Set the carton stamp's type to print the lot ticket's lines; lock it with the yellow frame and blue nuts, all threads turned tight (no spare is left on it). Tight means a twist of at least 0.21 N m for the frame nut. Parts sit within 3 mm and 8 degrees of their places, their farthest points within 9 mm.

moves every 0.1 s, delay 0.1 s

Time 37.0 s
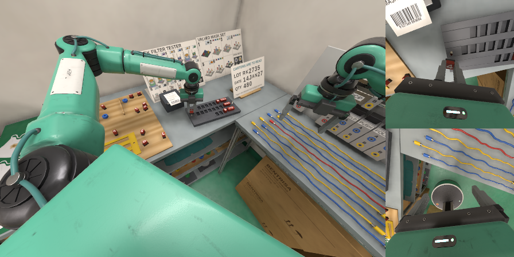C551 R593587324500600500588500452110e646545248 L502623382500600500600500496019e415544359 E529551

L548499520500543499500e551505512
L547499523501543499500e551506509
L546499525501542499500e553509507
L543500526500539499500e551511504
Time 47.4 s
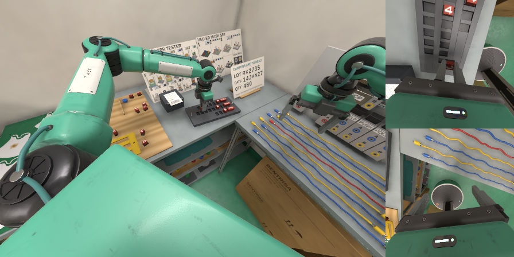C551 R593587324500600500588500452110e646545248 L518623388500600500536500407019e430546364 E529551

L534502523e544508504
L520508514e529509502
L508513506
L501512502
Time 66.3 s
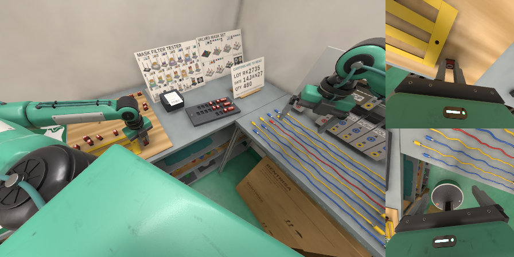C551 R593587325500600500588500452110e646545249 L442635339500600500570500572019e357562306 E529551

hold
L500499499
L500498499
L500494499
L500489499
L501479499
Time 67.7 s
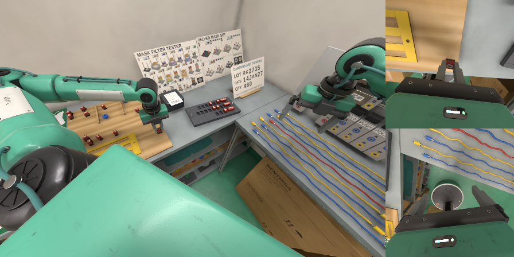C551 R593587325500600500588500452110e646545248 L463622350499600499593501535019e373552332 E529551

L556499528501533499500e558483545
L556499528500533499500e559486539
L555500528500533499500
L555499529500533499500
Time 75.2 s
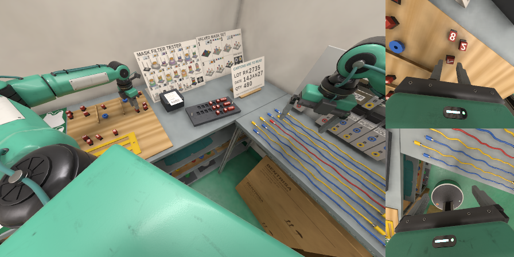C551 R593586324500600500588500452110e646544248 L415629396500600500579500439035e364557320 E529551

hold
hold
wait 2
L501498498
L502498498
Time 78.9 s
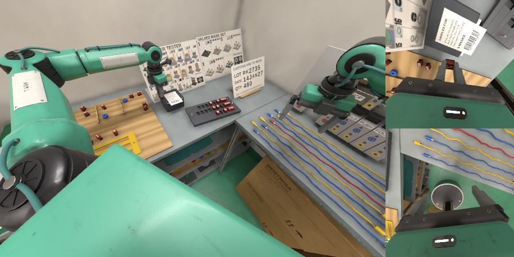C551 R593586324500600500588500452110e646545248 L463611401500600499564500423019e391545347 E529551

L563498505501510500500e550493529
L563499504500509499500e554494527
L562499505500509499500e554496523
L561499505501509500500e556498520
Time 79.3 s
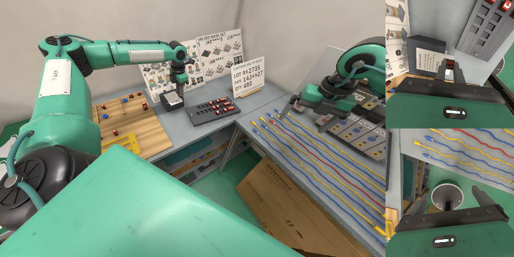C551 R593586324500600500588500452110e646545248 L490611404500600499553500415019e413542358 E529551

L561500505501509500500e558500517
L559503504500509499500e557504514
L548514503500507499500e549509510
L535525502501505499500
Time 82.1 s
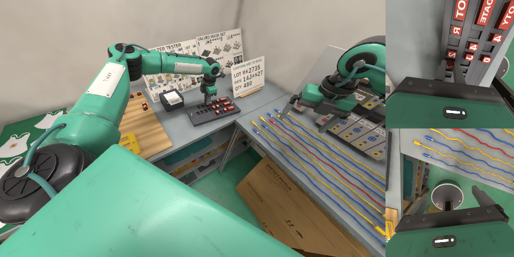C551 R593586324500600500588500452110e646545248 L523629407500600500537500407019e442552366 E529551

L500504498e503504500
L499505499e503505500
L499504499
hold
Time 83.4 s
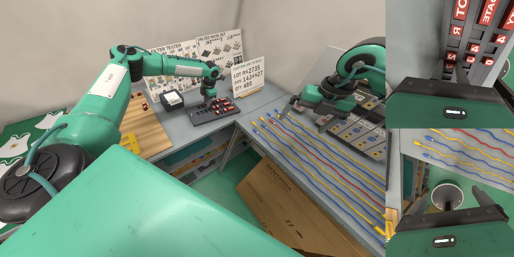C551 R593586324500600500588500452110e646545248 L523632407500600500537500407032e442552366 E529551

L490472499500503500500
L476464500500508500503
L459461501500514500500e463481493
L445469501500518500500
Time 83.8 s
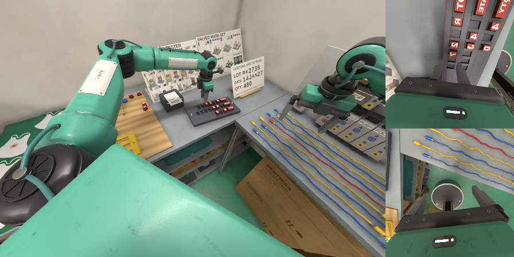C551 R593586324500600500588500452110e646545248 L513619407500600500526500403035e431546364 E529551

L439481500500520500500
L437491500499521500500
L437497501499521500500e453504483
L438499501500521500500e456503481
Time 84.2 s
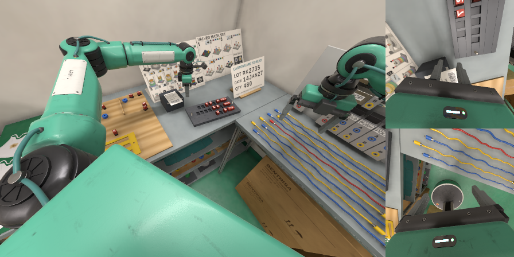C551 R593586324500600500588500452110e646545248 L486614408500600500495500400035e409545357 E529551

L438499500500521500500e458503479
L438499500500521500500
L437499501500521500500
L438499501500521500500
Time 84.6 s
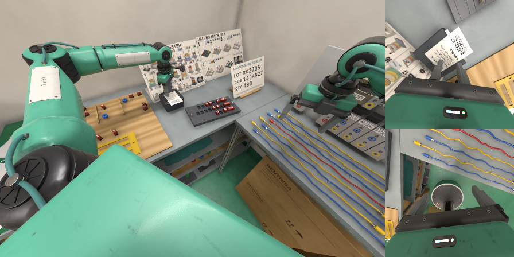C551 R593586324500600500588500452110e646545248 L463614409501600500469500405035e394547349 E529551

L438500500500521500500
L439505500500520500500
L441514500500520500500
L451524500500517500500
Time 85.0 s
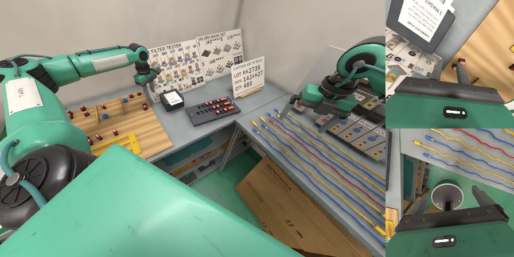C551 R593586324500600500588500452110e646545248 L436615410501600500442500419035e379551338 E529551

L466532500500511501500e493505492
L482529499501506501500e499502499
L494518499
L499508498
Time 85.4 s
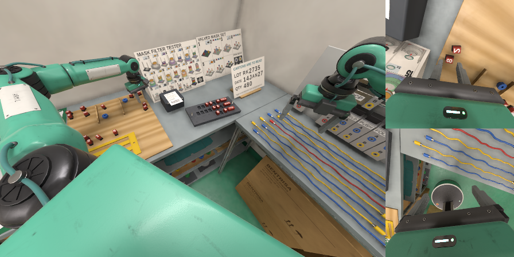C551 R593586324500600500588500452110e646545248 L423629410500600500430500429035e374554332 E529551

L501502499500500500500
hold
hold
hold
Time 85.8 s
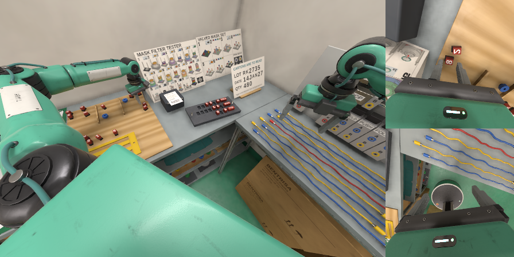C551 R593586324500600500588500452110e646545248 L424630410500600500430500429035e374555333 E529551

L500498498
hold
L501501498
L503504498
L503506498
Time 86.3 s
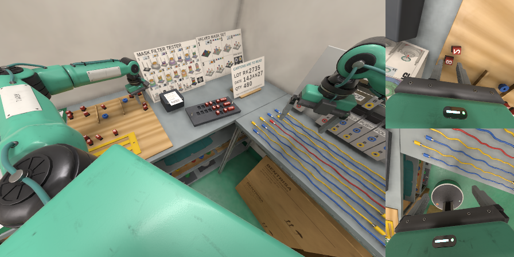C551 R593586324500600500588500452110e646545248 L424630410500600500430500429035e374555333 E529551

L502507498
L501506498
L500504498
hold
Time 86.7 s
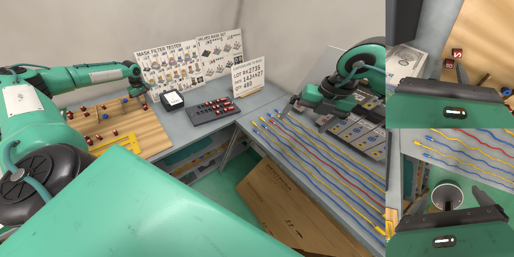C551 R593586324500600500588500452110e646545248 L424633409500600500430500429035e375555333 E529551

hold
L501499499500500500465
hold
hold
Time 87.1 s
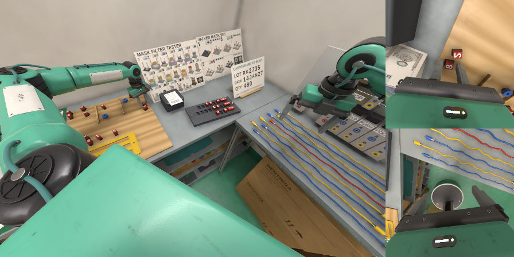C551 R593586324500600500588500452110e646545248 L424634409500600500430500429022e375555334 E529551

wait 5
L501499498
hold
hold
hold
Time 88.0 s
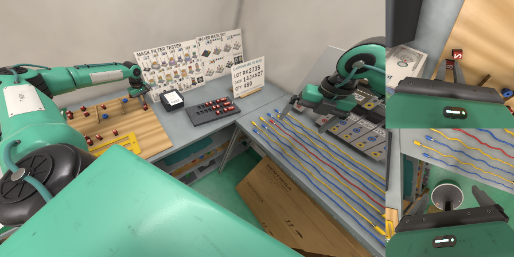C551 R593586324500600500588500452110e646545248 L425634409500600500430500429019e375555334 E529551

L500495499
L501490499
L502478498
L504467498501499500500
L513459497500496500500
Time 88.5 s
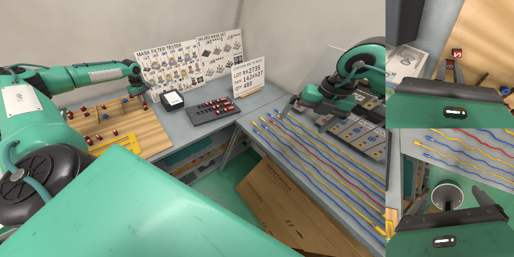C551 R593586324500600500588500452110e646545248 L425630409500600500430500429019e374555333 E529551

L525458495500493500500
L541466493500490501500e515489515
L552476491500486501500e521486520
L559486490500484500500
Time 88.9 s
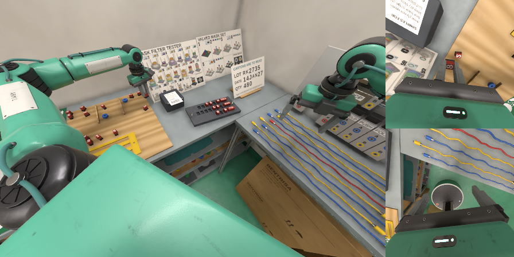C551 R593586324500600500588500452110e647545248 L435614408500600500437501422019e376552335 E529551

L561494489499483500500
L562499488499483500500
L563499489500482500500
L562499489501482500500e540491526
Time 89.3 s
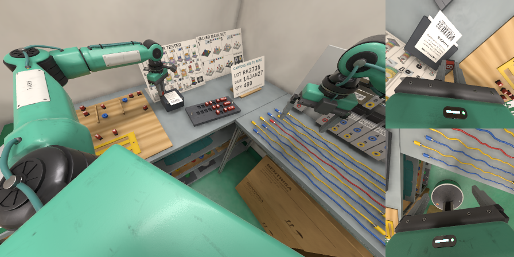C551 R593586324500600500588500452110e646544248 L464610403500600500461499408019e392546348 E529551

L562498489501483499500e543491525
L562499489500483499500e545492523
L562499489500482500500e550493522
L562499489500482500500
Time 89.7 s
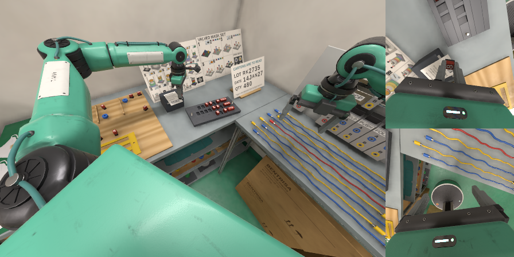C551 R593586324500600500588500452110e646545248 L487611399500600500483500401019e405544355 E529551

L562499489500483500500
L562498490500483500500
L562499489501483500500e557497511
L560500489501483500500e556496507
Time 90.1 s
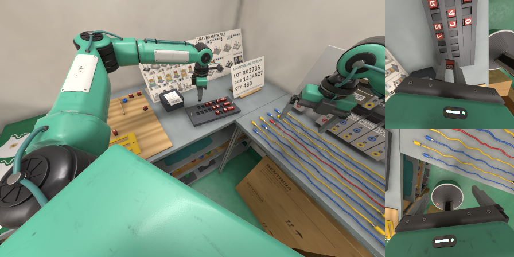C551 R593586324500600500588500452110e646545248 L517610395500600500512500401019e433542364 E529551

L557504490501484500500e554501504
L547515492500487499500e548510503
L534526494500490499500e536514501
L518532496500494499500
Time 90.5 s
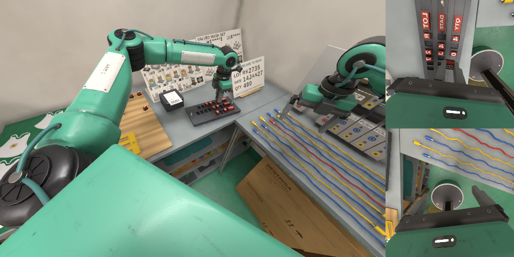C551 R593586324500600500588500452110e645545248 L539615391500600500533500406019e453544365 E529551

L507533498
L501524499501499500500
L499514499
L499505499
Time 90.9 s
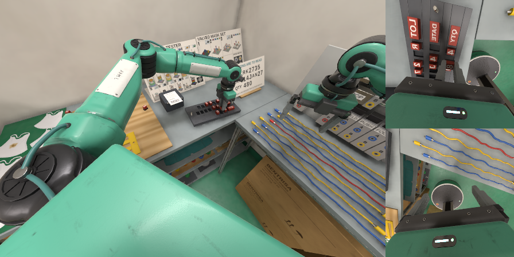C551 R593586324500600500588500452110e646544248 L543626391500600500537500407019e456549365 E529551

hold
hold
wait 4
L498499500
hold
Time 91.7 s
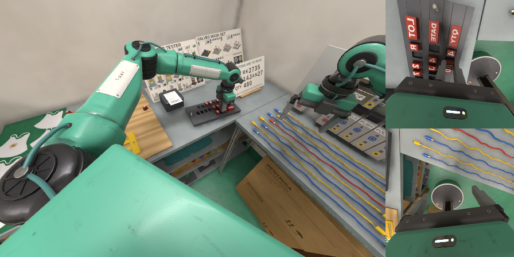C551 R593586324500600500588500452110e646544248 L543628391500600500537500407019e456549365 E529551

L499499499
hold
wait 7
L500500499
L500502500
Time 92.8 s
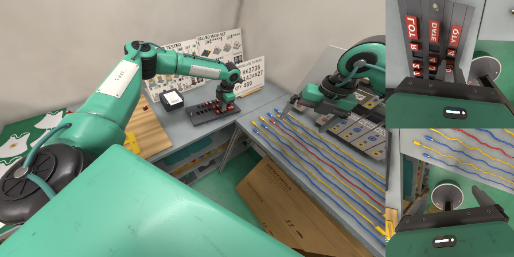C551 R593586324500600500588500452110e646544248 L543628391500600500537500407019e456550365 E529551

L500503500
L500504499
L500504499
L499505499
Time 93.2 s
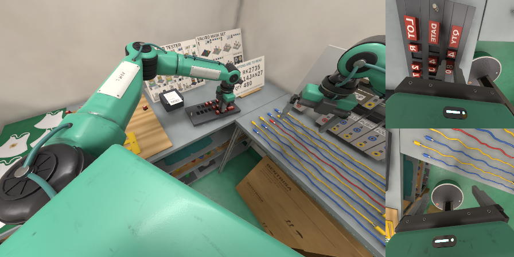C551 R593586324500600500588500452110e646544248 L543629391500600500537500407019e456550365 E529551

L499505499
L499505499
L499504499
hold
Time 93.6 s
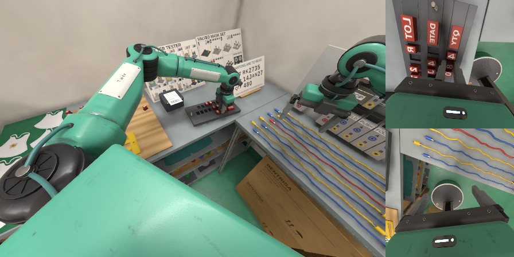C551 R593586324500600500588500452110e646545248 L543632391500600501537501407019e456552365 E529551

hold
L499500499500500500513
hold
hold
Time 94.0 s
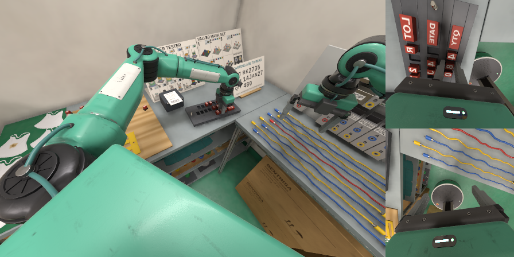C551 R593586324500600500588500452110e646545248 L543633391500600500537500407032e456552365 E529551

hold
L500498499
L500494499
L498489499500499500500
L492482497500495500500e495488500
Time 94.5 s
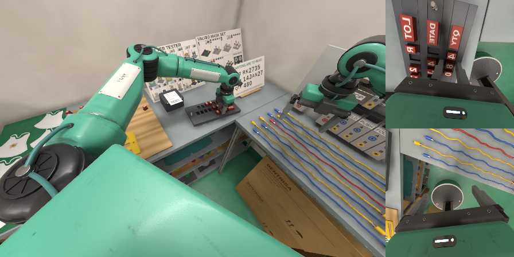C551 R593586324500600500588500452110e646545248 L543631391500600500537500407032e456552365 E529551

L483479494500489500503
L466483490500478500500
L450492486500467500500
L441497484500461500500
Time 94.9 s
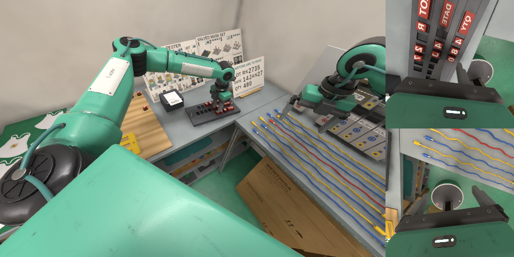C551 R593586324500600500588500452110e646545248 L530625387500600501564500423035e442546365 E529551

L438499482499459500500e445494492
L438499482499458501500e444494488
L439499482500458501500e443497484
L439499482500458501500e442501480
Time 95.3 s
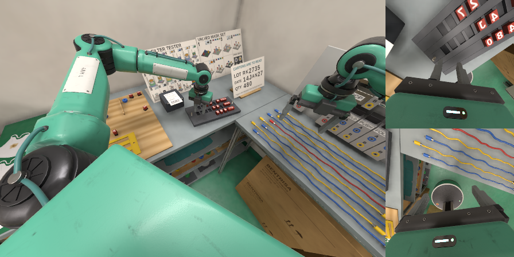C551 R593586324500600500588500452110e646545248 L507625381500600500594500467035e423544362 E529551

L438499482500458501500e442505476
L438499482499458501500e443507472
L439499482499458500500e444509467
L439500482500459501500e447512463
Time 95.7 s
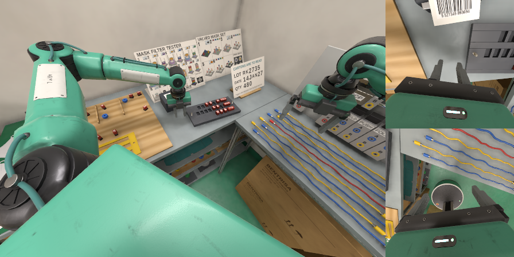C551 R593586324500600500588500452110e646545248 L481625374500600500596500528035e397546351 E529551

L439499482500459501500e449515458
L440499482500458501500
L440499482500458501500
L440499482500459501500
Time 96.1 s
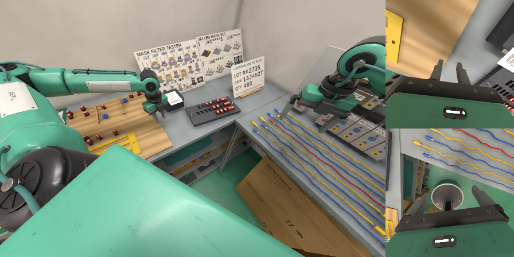C551 R593586324500600500588500452110e646545248 L455625367500600500562500579035e373552332 E529551

L440498482500459501500
L440499482500458501500
L440499482500458501500e475524437
L440499482500459501500e482526438
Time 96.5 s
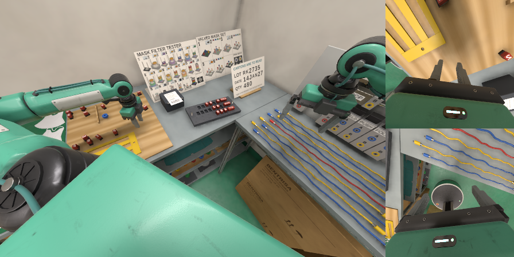C551 R593586324500600500588500452110e646545249 L429625360500600500504500600035e357562306 E529551

L440499482500459500500e488524439
L440499482500459501500e492519442
L440499482500459501500e497516447
L441499483500459501500e500513452
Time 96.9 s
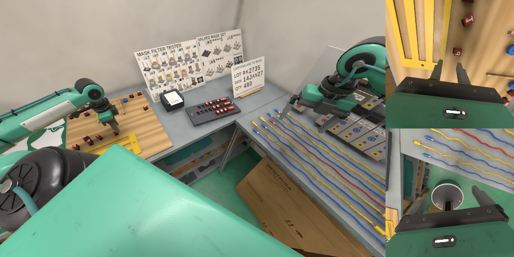C551 R593586325500600500588500452110e647545249 L403625352501600500446500584035e351573278 E529551

L444500484500462501500e503516458
L458504488500472501500e510536473
L474509493500482501500e517555488
L488509497500491501500e515543497
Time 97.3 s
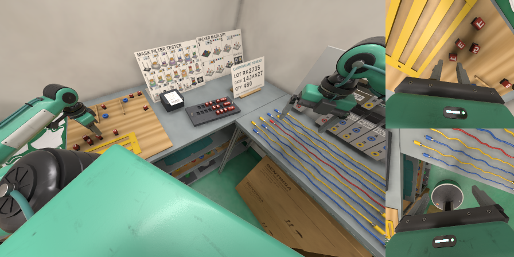C551 R593586325500600500588500452110e647545249 L382626347501600500412500548035e352583260 E529551

L496507499e508519501
L500503499
hold
L501499498500500500500
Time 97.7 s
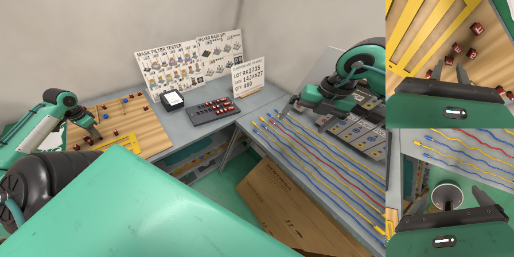C551 R593586325500600500588500452110e646545249 L380630346500600500410500544035e357595258 E529551

hold
L500499499
hold
hold
L501499499
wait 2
L501501499e503508502
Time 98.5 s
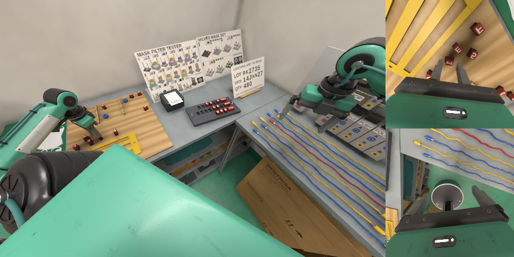C551 R593586325500600500588500452110e646545249 L380630346500600500410500544035e357595258 E529551

L502505499500499500500e505513502
L502508499500498500500e505513501
L501508499e503507500
L501507498e502504500
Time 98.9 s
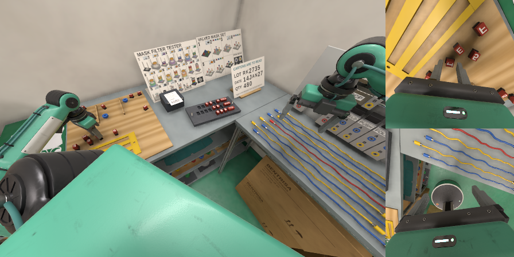C551 R593586325500600500588500452110e646545249 L381632346500600500409500542035e358599259 E529551

L501505498
hold
L500500499
L500499499500500500465
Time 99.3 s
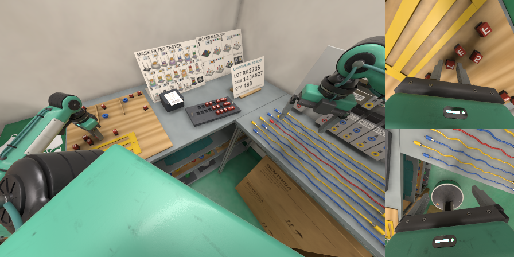C551 R593586325500600500588500452110e646545249 L381634346500600500409500542035e359600258 E529551

L500499499
hold
hold
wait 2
L500494499
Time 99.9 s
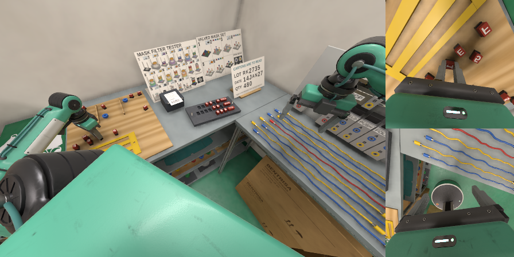C551 R593586325500600500588500452110e646545249 L381634346500600500409500542019e359600258 E529551

L501488499e500501503
L502478499e501503507
L504471500500502500500e500501512
L512474503500509500500e492485515
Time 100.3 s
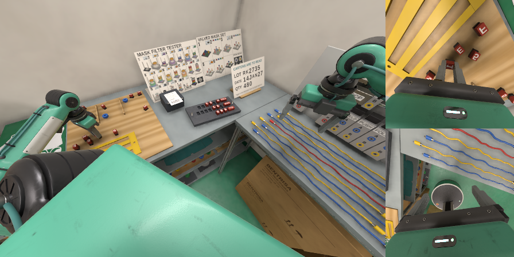C551 R593586325500600500588500452110e646545249 L381630346500600500409500542019e359600259 E529551

L523483507500517500500e485467517
L538491512500526500500e482453526
L551496516500533499500e486455538
L557499519500538499500e494466550
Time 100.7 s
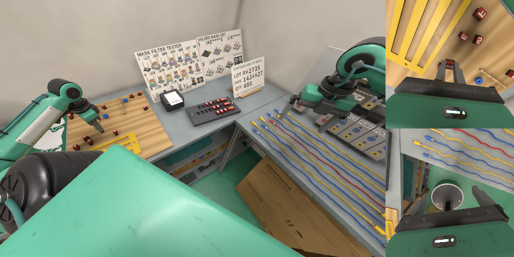C551 R593586325500600500588500452110e647545249 L391622350500600500422500562019e354588267 E529551

L559499520500540499500e500473556
L560499520501540499500e506473560
L560499519501541499500e511470562
L559498519500541499500e516461565
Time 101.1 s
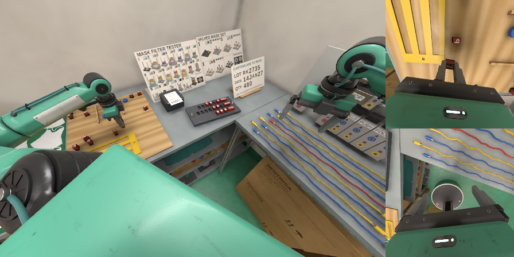C551 R593586325500600500588500452110e646545249 L415622358499600500468500595019e353575290 E529551

L559498520500540499500e524458567
L561499520500541499500
L560498520501541499500
L560498520501541499500
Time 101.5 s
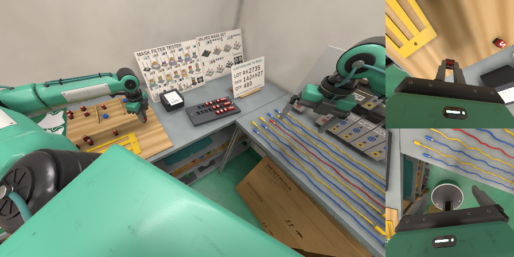C551 R593586325500600500588500452110e646545249 L441622367499600499528501596019e363558318 E529551

L560498521500540499500
L560498521500540499500
L560498521500541498500e554480544
L559498521501541498500e557482539
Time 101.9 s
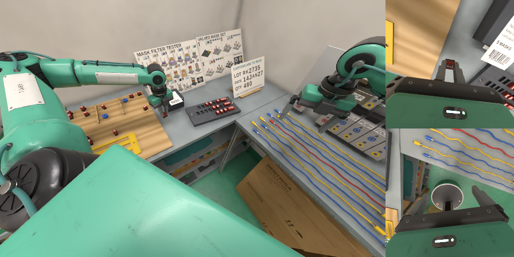C551 R593586324500600500588500452110e646545248 L466622376499600499577501564019e383547341 E529551

L559498521501540499500e559487535
L560498520501540499500e561492531
L560498520501540499500e562497527
L559498521501541499500e560500522
